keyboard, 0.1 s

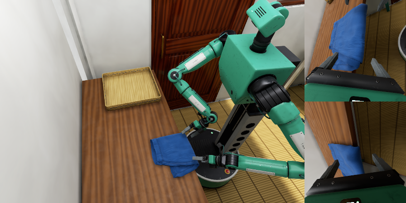R 263 1107 678, -68 71 -19, 68 71 18, 104. L 308 1108 490, -72 61 32, 68 71 17, 104. Base. Camera 1944, 1 75 67, 100 -1 0

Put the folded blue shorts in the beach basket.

-
